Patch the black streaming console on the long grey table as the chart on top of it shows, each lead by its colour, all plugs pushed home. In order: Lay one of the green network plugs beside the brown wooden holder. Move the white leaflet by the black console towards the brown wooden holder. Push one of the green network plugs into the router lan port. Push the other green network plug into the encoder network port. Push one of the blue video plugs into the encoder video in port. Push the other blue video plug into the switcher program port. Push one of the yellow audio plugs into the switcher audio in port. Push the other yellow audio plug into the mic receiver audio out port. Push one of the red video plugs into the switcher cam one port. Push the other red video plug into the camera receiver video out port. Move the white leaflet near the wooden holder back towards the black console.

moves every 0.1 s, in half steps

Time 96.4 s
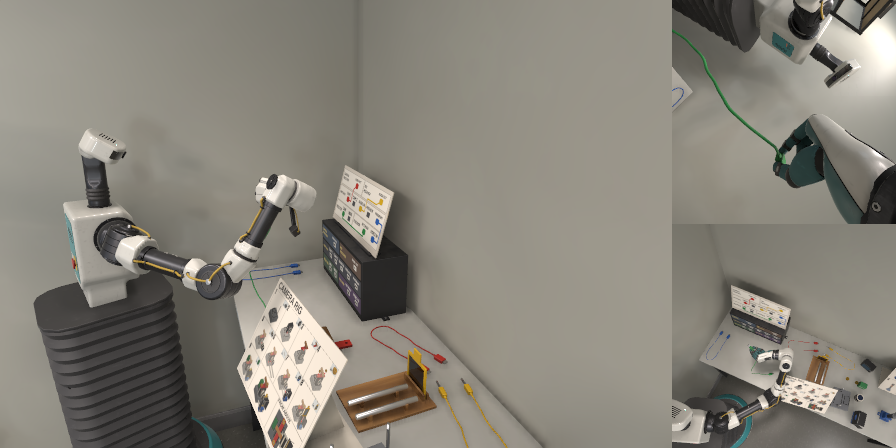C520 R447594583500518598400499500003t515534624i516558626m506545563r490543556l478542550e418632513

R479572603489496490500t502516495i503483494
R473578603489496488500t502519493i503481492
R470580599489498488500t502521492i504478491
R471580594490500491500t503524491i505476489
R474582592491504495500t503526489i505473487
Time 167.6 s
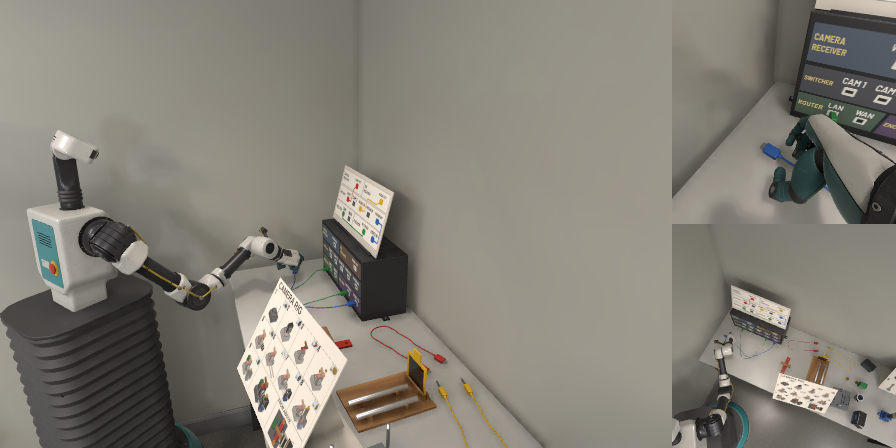C520 R447696669492586551596493528021t517521607i517572608m506543574r490540566l479539559e370681584

R491498516509532514500
R492498511507522510500
R494496508505514506500
hold
hold
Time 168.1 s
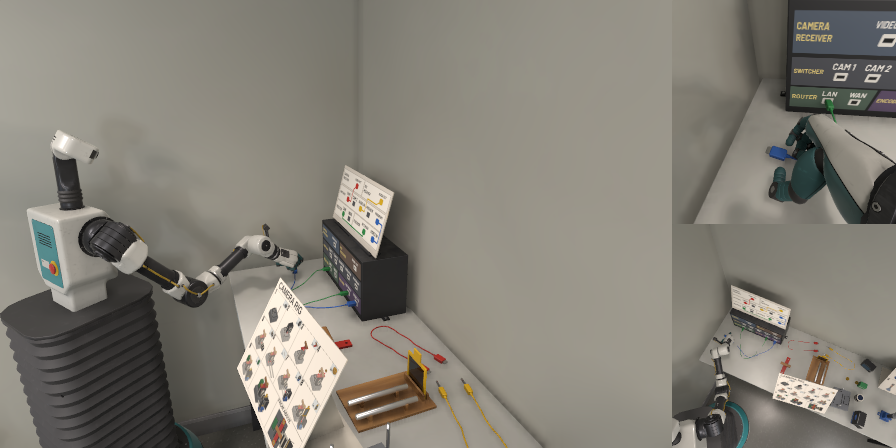C520 R446696672494582557599500510021t517521607i517572608m506543574r490540566l479539559e367681588

hold
hold
R503504502
R509512504501502498500
R517518508500502497500
R521522508
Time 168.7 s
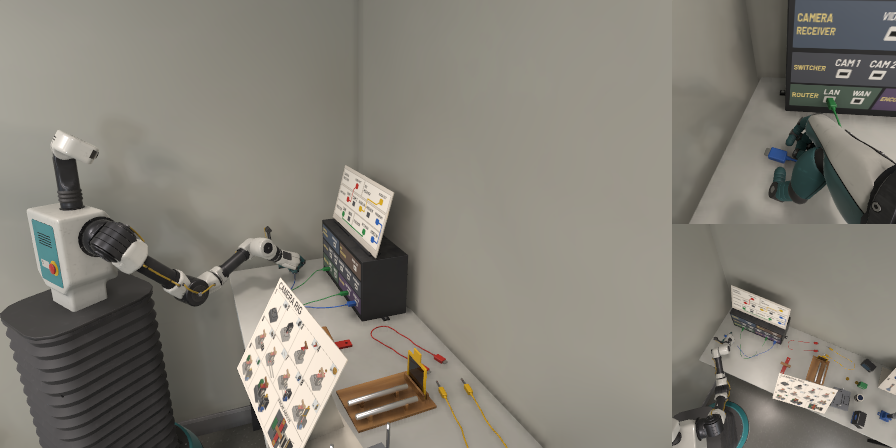C520 R448700673495582557600499510021t517521607i517572608m506543574r490540566l479539559e368680589

R518522509500500497500
R509522504
R502518501
R498514499
R498510499
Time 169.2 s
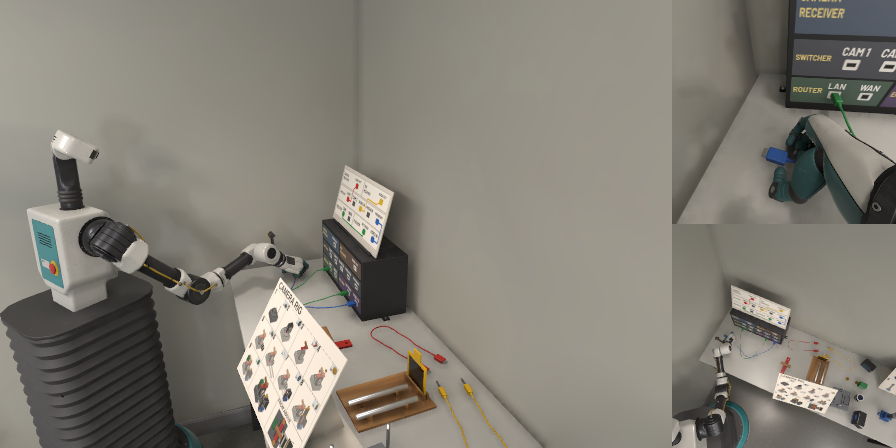C520 R451705674496582557600498510021t517521607i517572608m506543574r490540566l479539559e369679589

R497508500
hold
hold
hold
Rt500505500i501495500
hold
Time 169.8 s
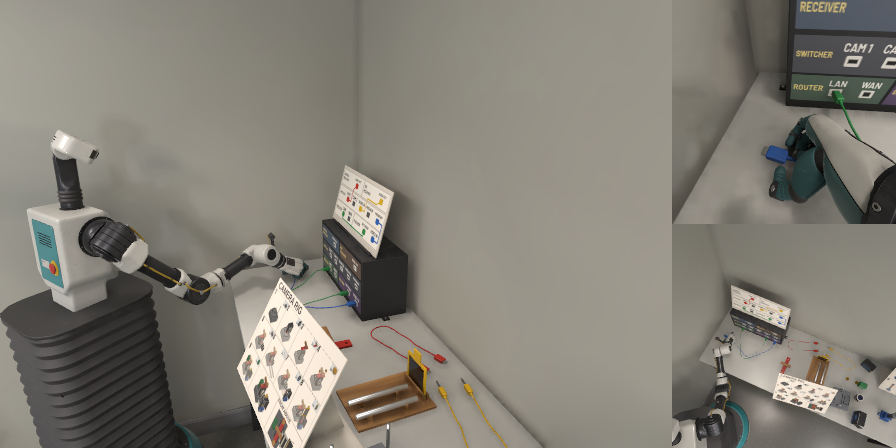C520 R451706674496582557600498509020t517522607i517571608m506543574r490540566l479539559e369679589

Ri500495500
Rt500502500i500495500
Ri500495500
Rt501502500i501495500
Rt501503500i501495500
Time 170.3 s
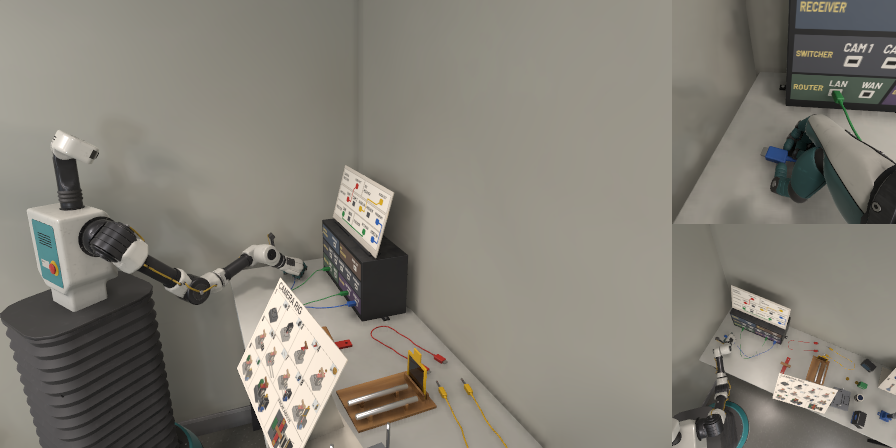C520 R451706674496582557600499510010t517528607i518562608m506543574r490540566l479539559e369679589

Rt500504500i501495500
Rt500502499i500497499
Rt500507497i501492496m500500498r500501498l500500498
Rt501512494i502488493m500500497r500500497
Rt501513494i502487493m500500497r500500497l501500497
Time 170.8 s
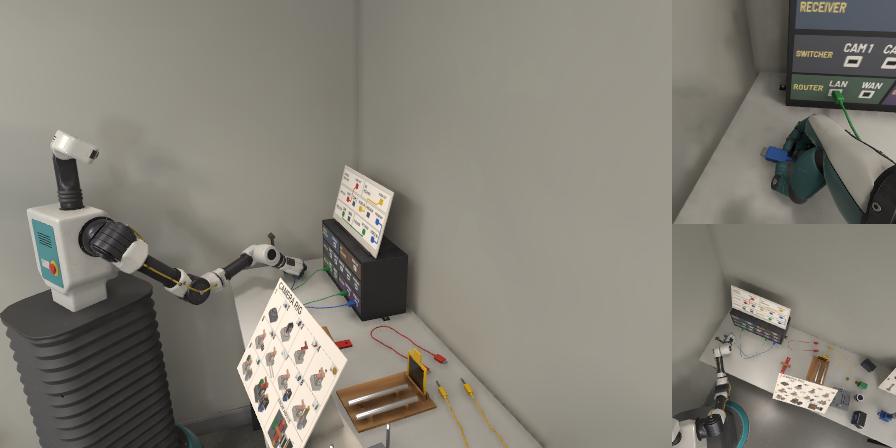C520 R451706674496582557600498510008t518529607i518561609m506543571r490540564l479539558e369679589

Ri503487493m500500497r500500497
Rm500500497r500500497l501501498
Rm500500497r500500497l500500498
hold
Rm500500497r500501497l500500498
hold
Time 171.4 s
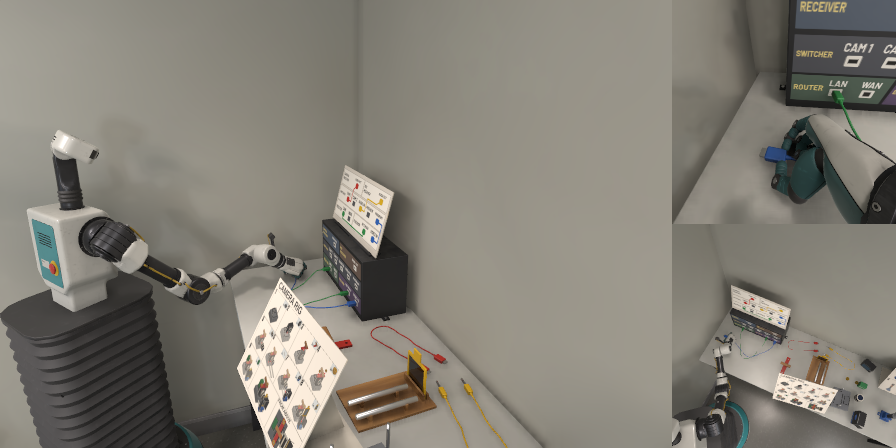C520 R451706674496582557600499509007t518530607i520561609m506544567r490540559l479539554e369679589

R498490499t502517491i502482488m500500497r500501498l500501498
R498476499t502518490i502481487m500501498r499501498
R503460492500504497500m500501498
R511446478495508496500t501519489r500501499l500501499
R524442458491516496500m500501499r500502499
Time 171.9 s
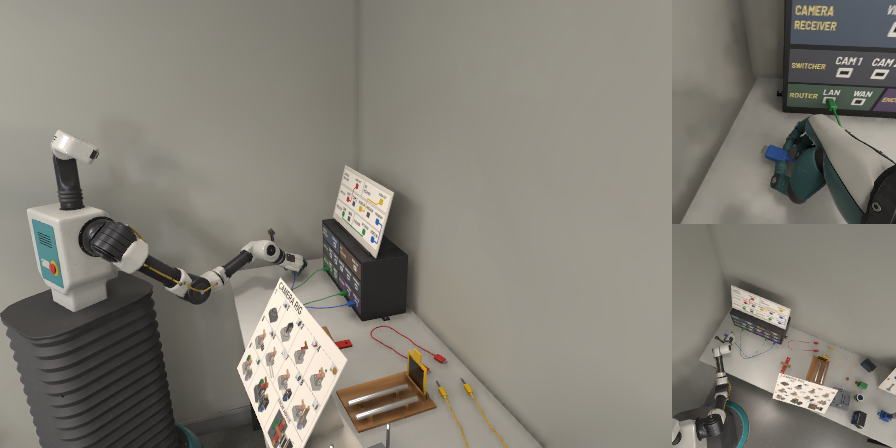C520 R452700672498583556600498507008t519530607i518561609m506545563r490542557l478541552e370678589

R537440437488526493500l500501499
R544448418484534491500
R549452404483540490500
R548454396484544488500
R544450393486548485500
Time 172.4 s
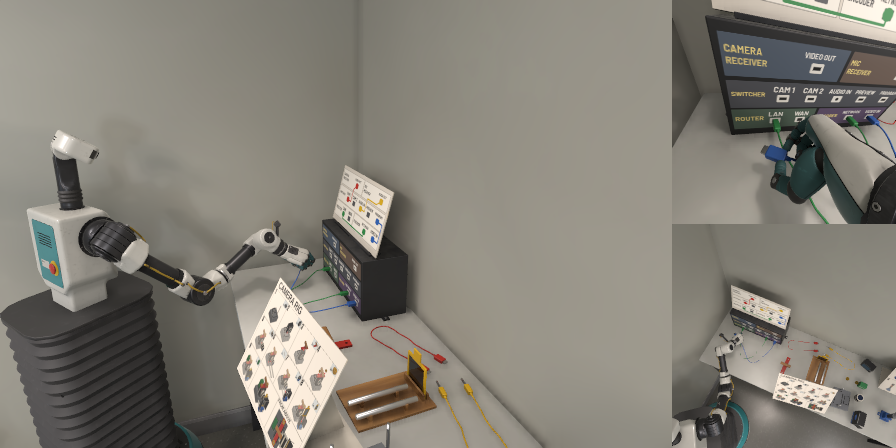C520 R465688651520588543597489478008t519530607i518561609m506545563r490543556l478542551e375678585

R539450394488548483500
R538450396492548484500
R541462398498548489500
R550476400505548494500
R558492399511546498500
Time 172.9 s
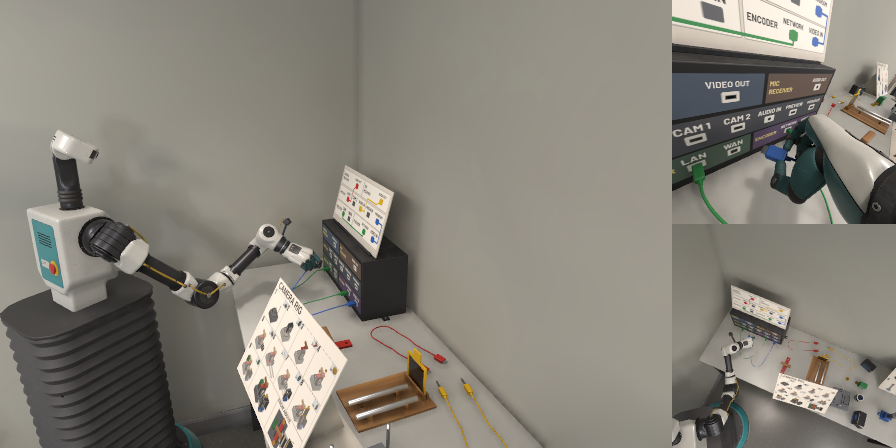C520 R477678624543586526578478441008t519530607i518561609m506545563r490543556l478542551e381677578

R565504396519546502500
R566510395522546504500
R561508391522546504500
R552502394520544503500
R542498404517540500500
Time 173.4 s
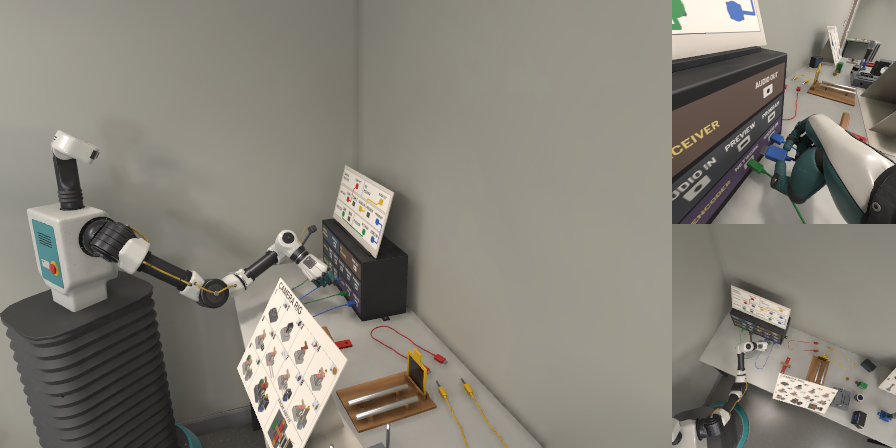C520 R494681597551583522548494413008t519530607i518561609m506545563r490543556l478542551e393670567

R530496423513532500500
R518496446508522499500
R508496469506514499500
hold
hold
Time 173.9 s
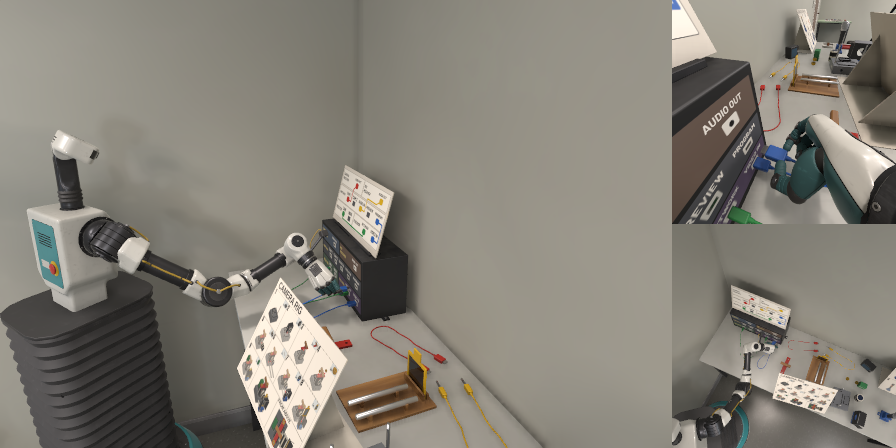C520 R499681584555581519531501405008t519530607i518561609m506545563r490543556l478542551e397667562

hold
R502494501497498500500
R507494500497496500500
R513494502497494500500
R515494504497494500500
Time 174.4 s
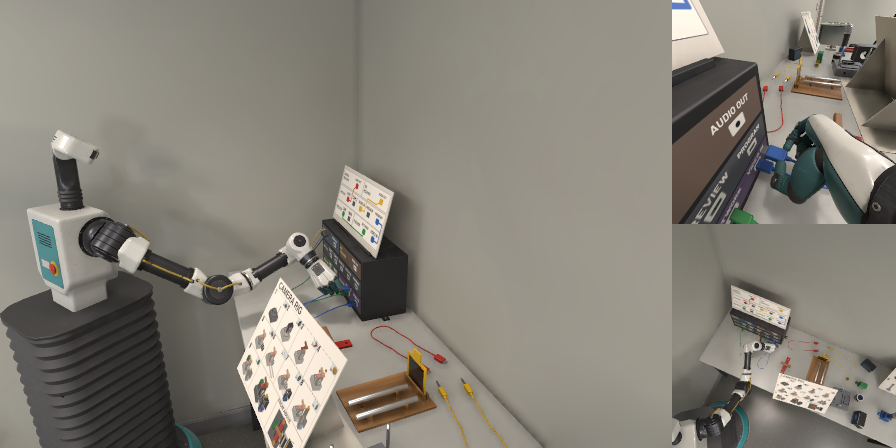C520 R502680585554582519534499406008t519530607i518561609m506545563r490543556l478542551e398666563

R516494505497494500500
R516496505498494499500
R512494504500496500500
R508494503500498500500
R506494502
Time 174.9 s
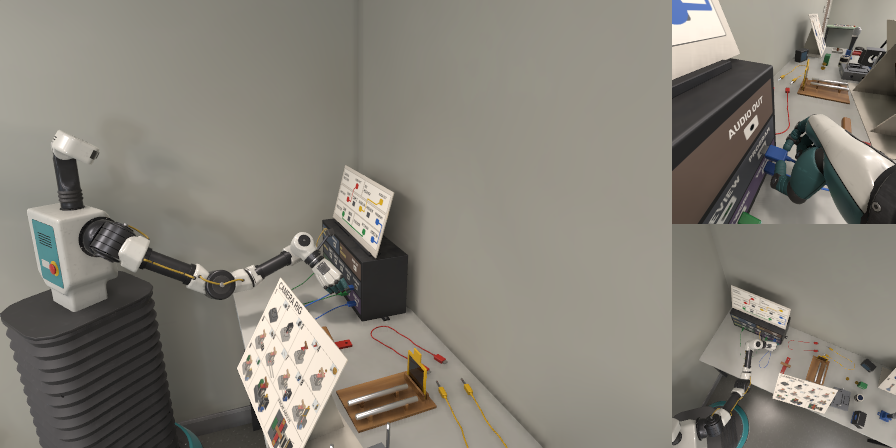C520 R506680586553583520537498407008t519530607i518561609m506545563r490543556l478542551e399662566

R504496501
R502496501
hold
hold
Rt501521487i505478485
Rt501522487
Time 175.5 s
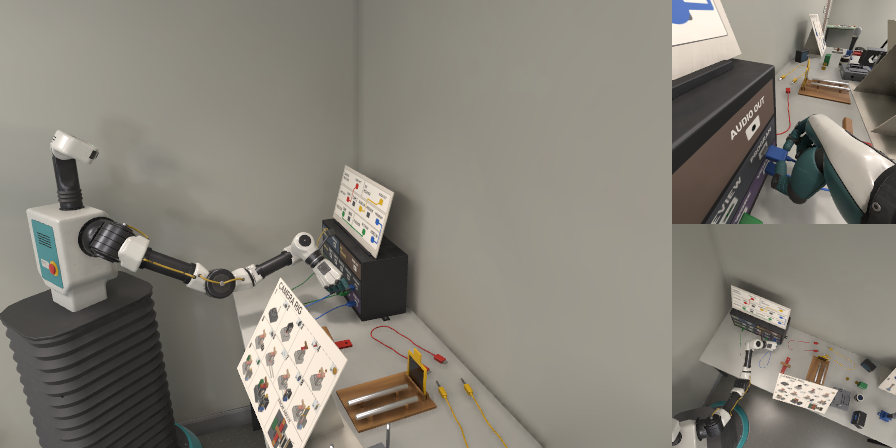C520 R506680586553583520537498407008t518530607i518561609m506545563r490543556l478542551e400662567

R502494501500504500500t501522486
R503494502500510500500
R504494505501512498500
R505496506501512498500
R504496505
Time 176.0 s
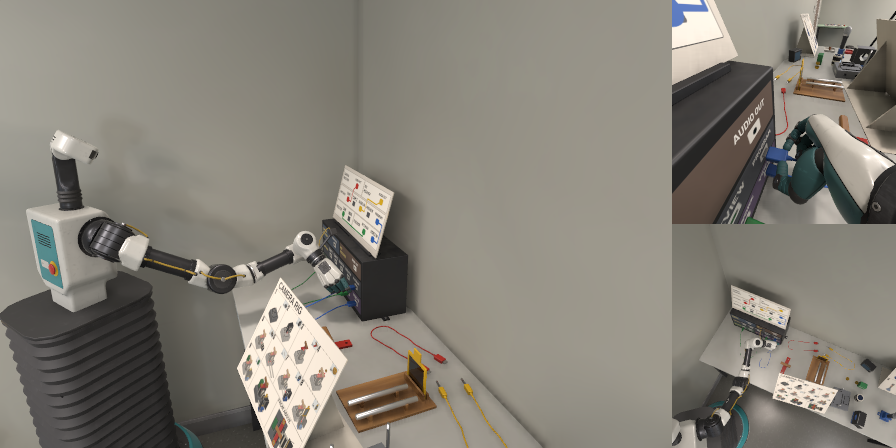C520 R507680586554582516531498405008t516531607i518562609m506545563r490543556l478542551e400659571

hold
hold
hold
hold
hold
hold
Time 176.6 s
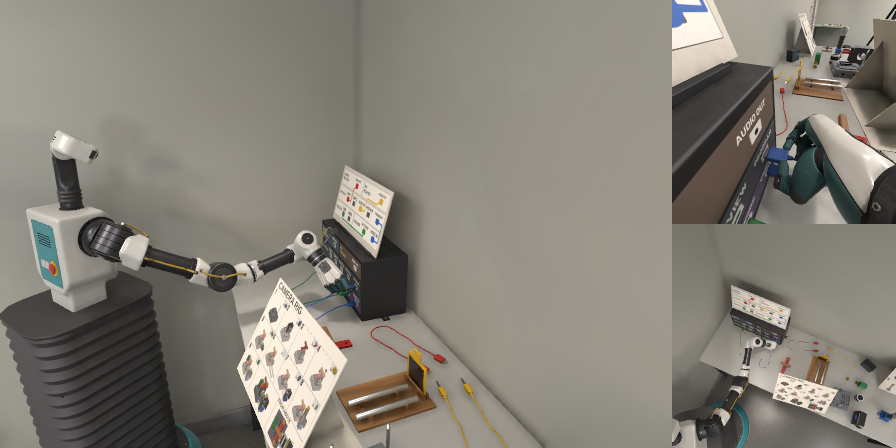C520 R507680586555582515529498404007t515531607i518562609m506545563r490543556l478542551e400658572

hold
Rt504520488i505477484
hold
R500496503500502500500
R502496504500508500500
R504494508500514500500
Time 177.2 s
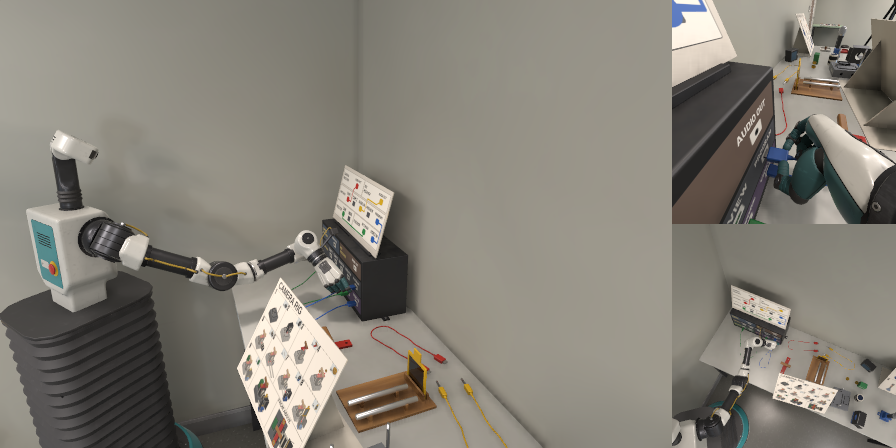C520 R507680586555582515528498404007t515532606i518562609m506545563r490543556l478542551e401657573

R508494509500516500500
R511496508500514500500
R512496507501510498500t506520489
R508496506
R506494505500502497500
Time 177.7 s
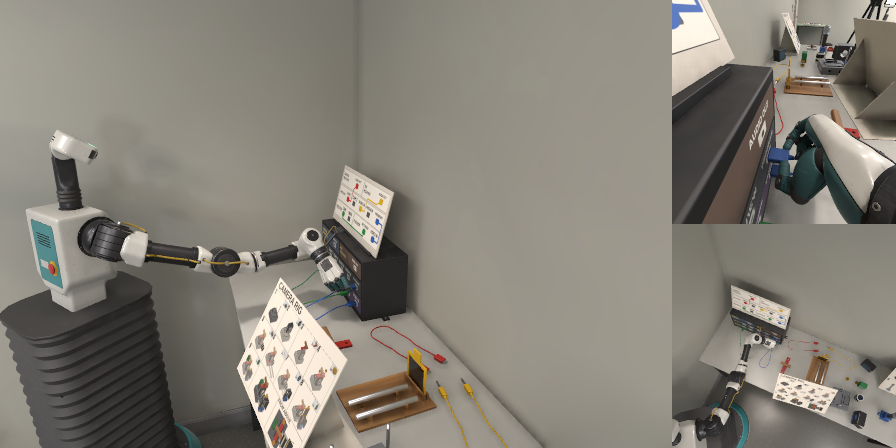C520 R508680587556583508517498401007t514532606i518562609m506545563r490543556l478542551e402648580

hold
hold
hold
R503496500500494500500
R497496498500486500500
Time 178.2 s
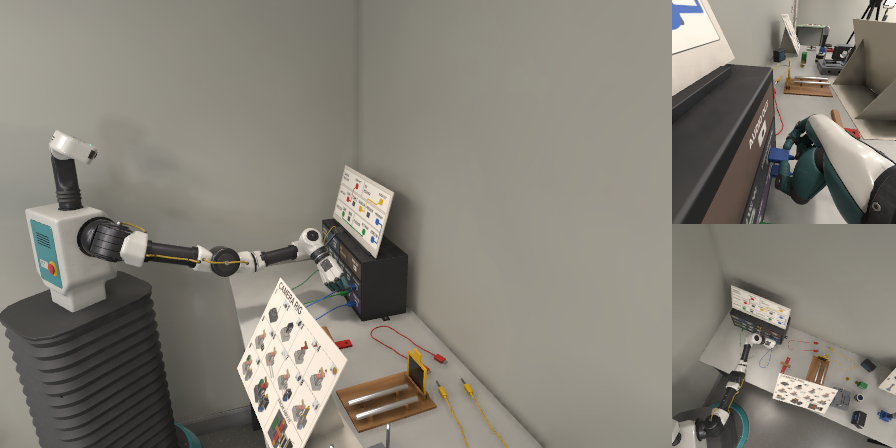C520 R508680587556582508518498402007t514532606i518562609m506545563r490543556l478542551e402649580

R492496497500482500500
R488496496500482500500
R488494499t504521487
R490494500
R492494501500498500500
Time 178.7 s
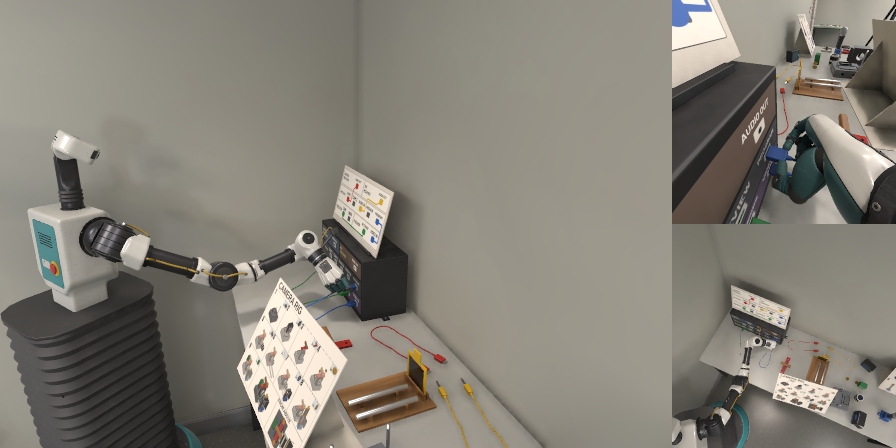C520 R508680587555582515529498404008t517531607i518562609m506545563r490543556l478542551e401658573

hold
R493494500
R496494499
hold
hold
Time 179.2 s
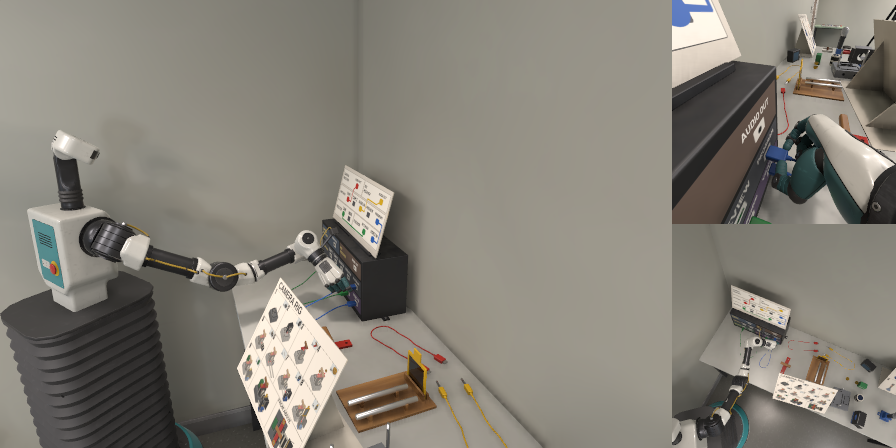C520 R507680587555582515529498404008t518531607i518562609m506545563r490543556l478542551e400658572

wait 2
R496496499
hold
Rt500522486
Rt500522487i504478485
Rt500511494i502488494
Rt501500500i500499500
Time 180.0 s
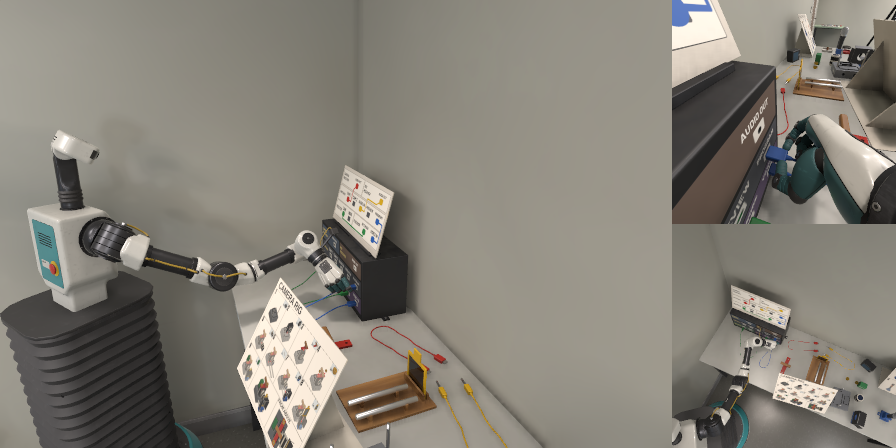C520 R507680587555582515529498404008t518531607i518562609m506545563r490543556l478542551e400658573

Rt500497500i499502500
Rt500495501i499505500
Rt499490500i499511499m500499503r500498502l500499502
Rt499493500i499509498m500498507r500497504l500499503
Rt499497499i499504499m500498507r500498506l501498506
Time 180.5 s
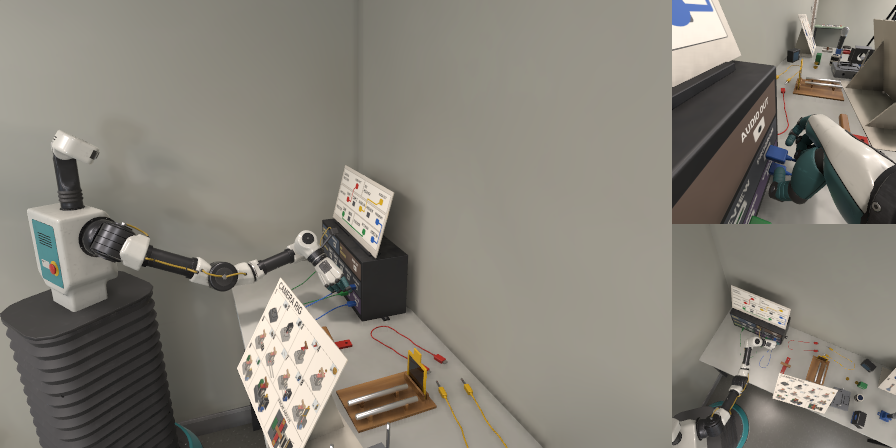C520 R507680587555582515529498404022t517521608i517573608m506543568r490541559l478541553e400658573

Ri500500499m500500507
Rt500501499m500500505l500500503
Rr500500502l500500502
R492490497r500500502
R488482496r500500502
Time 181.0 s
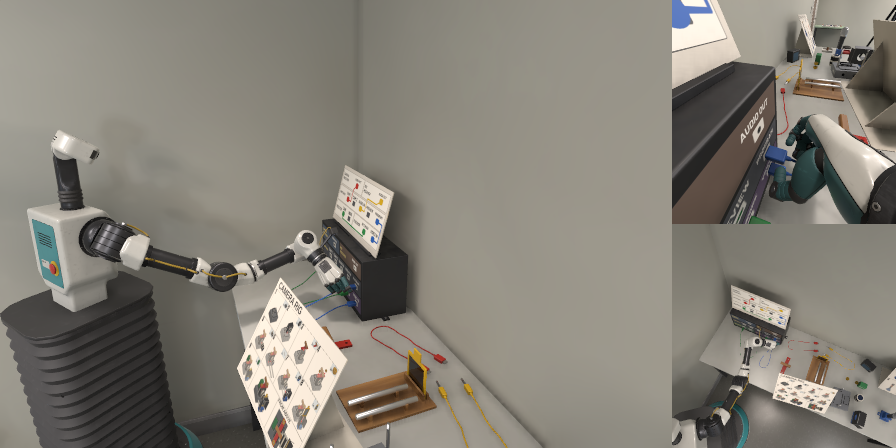C520 R507680587555582515529498404020t517522606i517572608m506543574r490540564l478539558e400658572

R483466492502500501500r500500502l501500501
R483448490500500503500r500500502
R488424486501498506500
R498404483503494510500m500500501
R508384476506490512500
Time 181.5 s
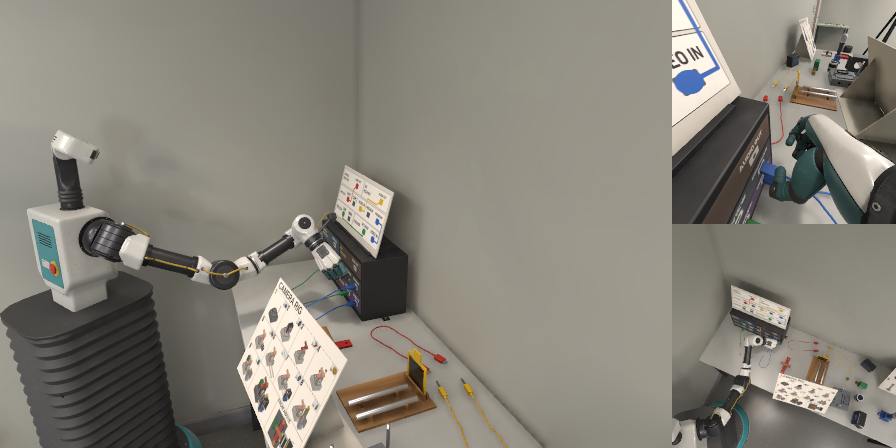C520 R505663584550585518532501405020t517522606i517572608m506543574r490540566l479539559e403655570

R515374469508488516500
R516368462510484517500
R512366457512480517500
R504370448515478516500
R496372442518474516500
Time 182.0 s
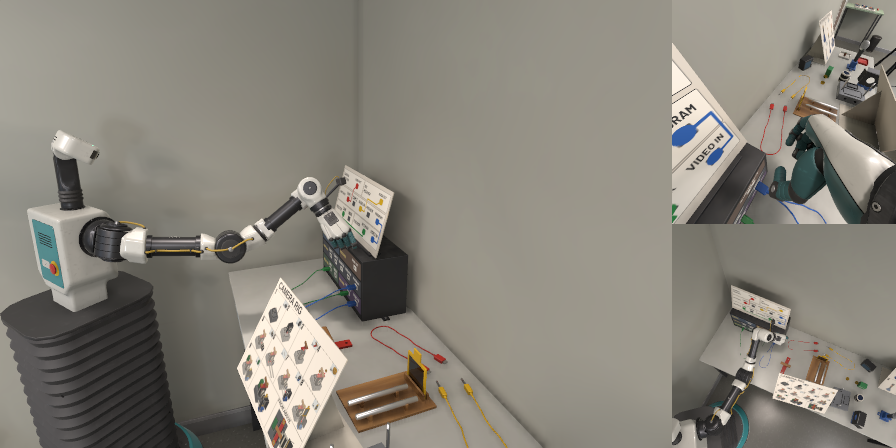C520 R508631574533588534546517413020t517522606i517572608m506543575r490540566l479539559e412630569

R487384440518472513500
R482400444517474510500
R482424454514478508500
R484450471509484504500
R489472484506490502500
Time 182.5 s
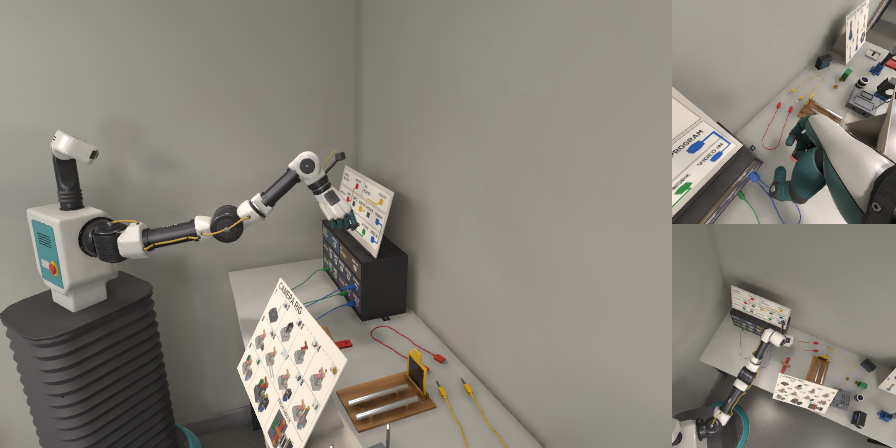C520 R505611563518585550560531426020t517522606i517572608m506543575r490540566l479539559e414609563

hold
hold
hold
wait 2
R494496498
R492496497
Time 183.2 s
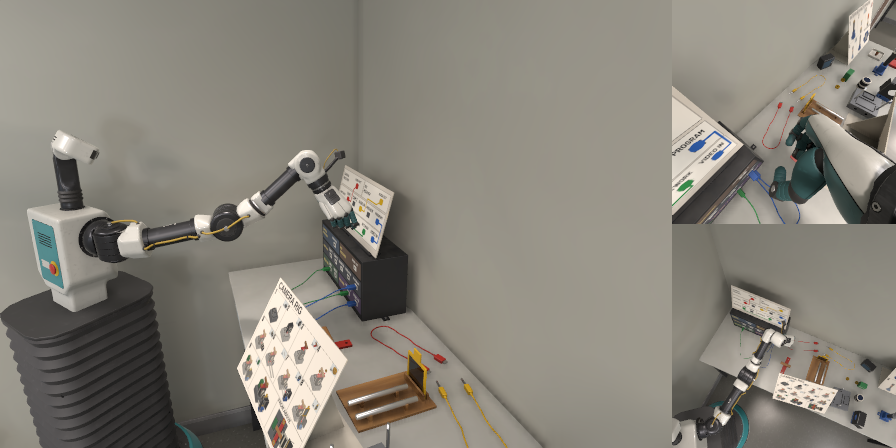C520 R505611563517585551560532427020t517522606i517572608m506543575r490540566l479539559e414607562

hold
hold
hold
R494496501 B499499500
B498497502
B496495504
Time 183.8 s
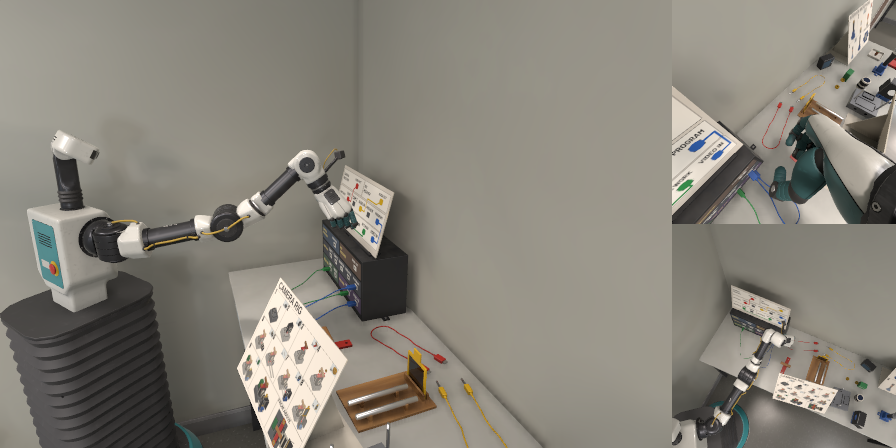C520 R504611563517585551560532427020t517522606i517572608m506543575r490540566l479539559e414608561

B493492505
B491489506
B489486508
B486484510
B484481512
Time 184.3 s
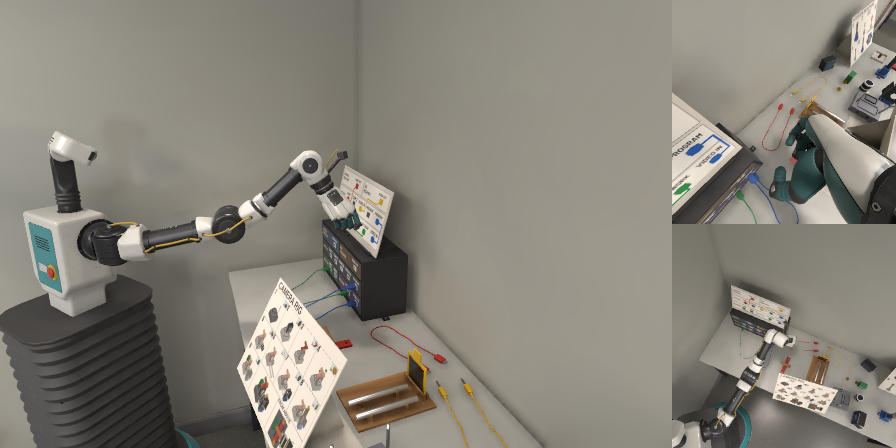C520 R507611561516585551562532428020t517522606i517572608m506543575r490540566l479539559e416608557

B482479514
B481477515
B479474516
B477472517
B476470518
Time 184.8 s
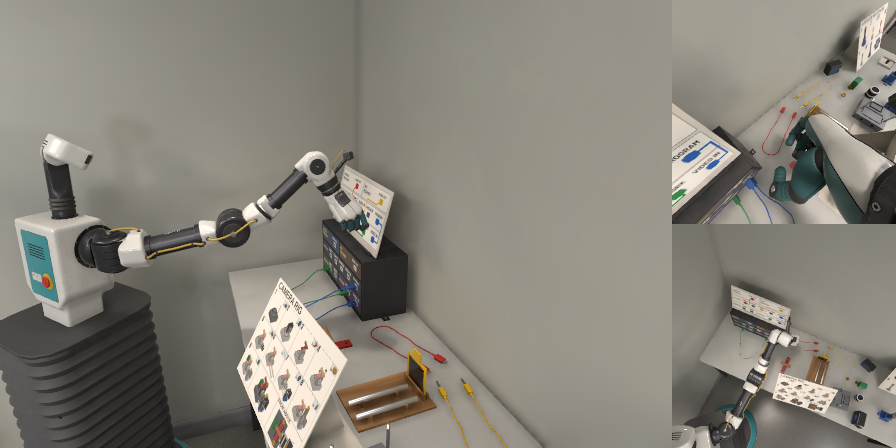C520 R512611557513585552566532432020t517522606i517572608m506543575r490540566l479539559e421607548

B475469519
B473467520
B472466521
B471465522
B470464523
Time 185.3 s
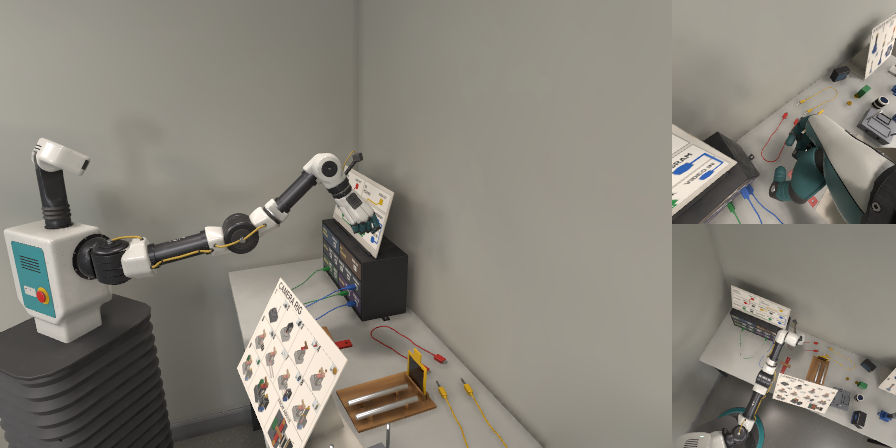C520 R518611552509585553571532437020t517522606i517572608m506543575r490540566l479539559e429608537

B469462524
B470462524
B469461524
B469462523
B468461524
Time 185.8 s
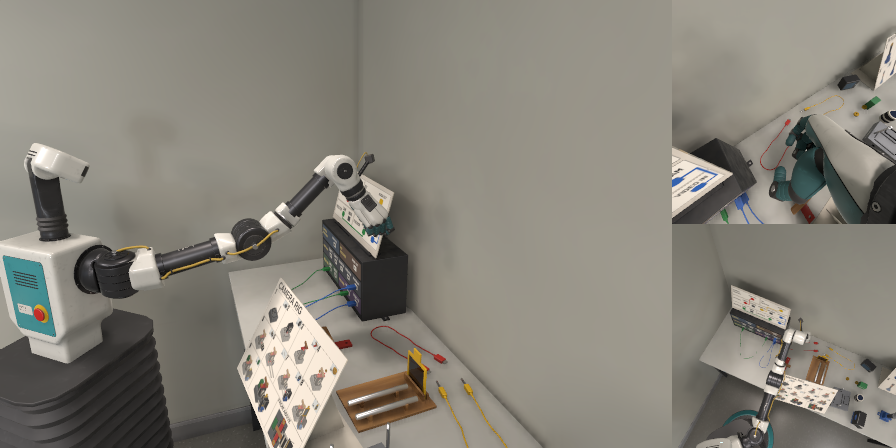C520 R527611548504585553576532443020t517522606i517572608m506543575r490540566l479539559e439607525

B469462524
B470462524
B470462523
B470464522
B471465522
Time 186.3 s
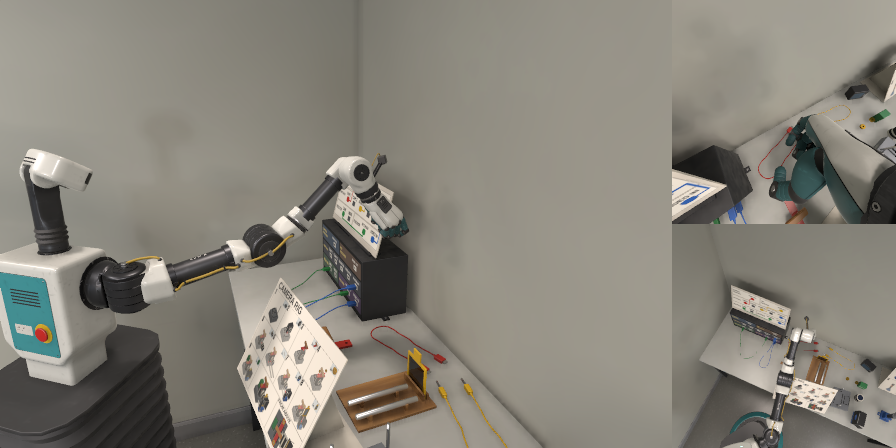C520 R536611544500585553581532450020t517522606i517572608m506543575r490540566l479539559e450608514

B473466521
B474467520
B475469519
B476471518
B477473517
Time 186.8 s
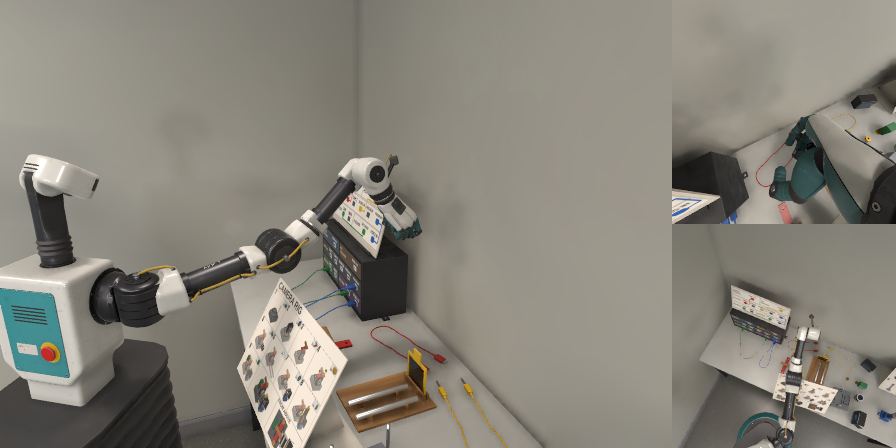C520 R543611541496585553584532456020t517522606i517572608m506543575r490540566l479539559e460608505

B479475516
B481477515
B483480513
B485482511
B487484509
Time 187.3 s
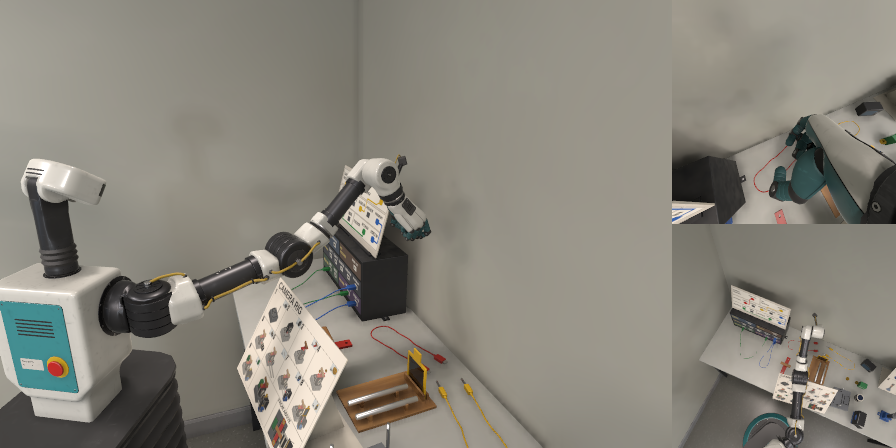C520 R548611539493585553586532460020t517522606i517572608m506543575r490540566l479539559e467608499

B490487508
B492490506
B494493505
B496495503
hold
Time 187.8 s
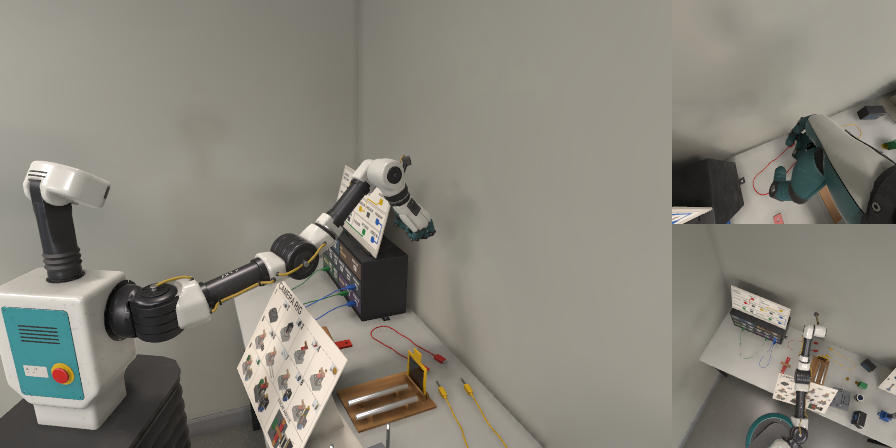C520 R551611539492585553587532462020t517522606i517572608m506543575r490540566l479539559e470608497

B497499501
B494498503
B489495506
B485493508
B480491509
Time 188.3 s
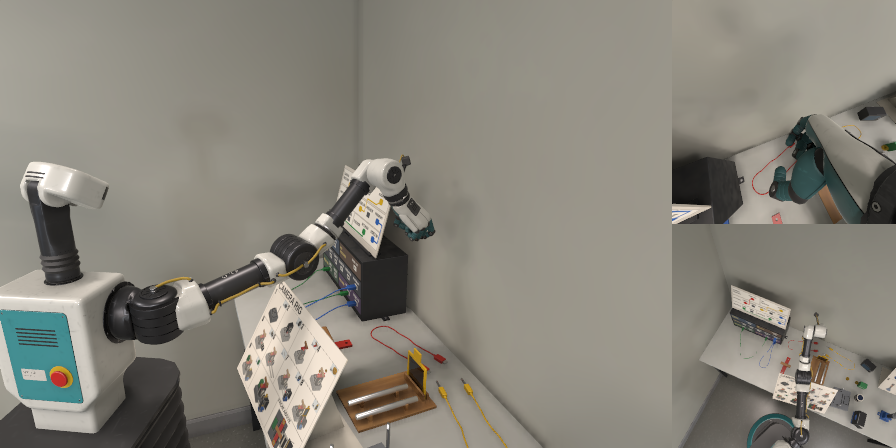C520 R551611538491585553587532463020t517522606i517572608m506543575r490540566l479539559e471608494

B476488511
B473486514
B469485516
B465483517
B461481519
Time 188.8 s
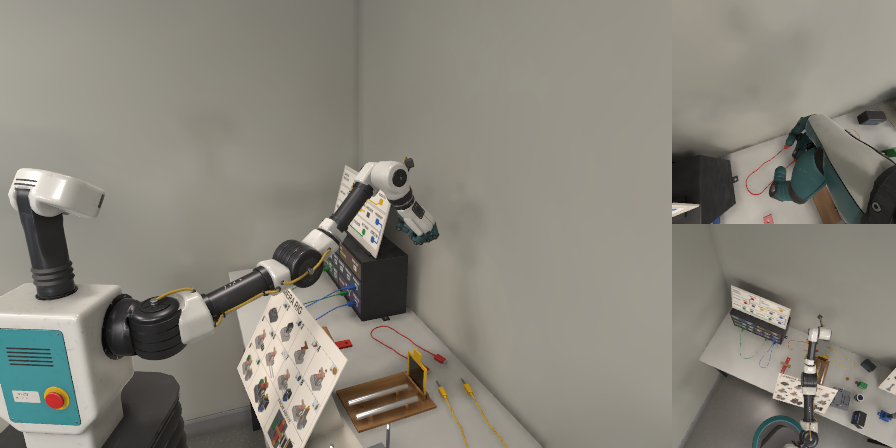C520 R551611532489585552589532468020t517522606i517572608m506543575r490540566l479539559e474608484

B458479521
B457479522
B454477524
B452476524
B450475525
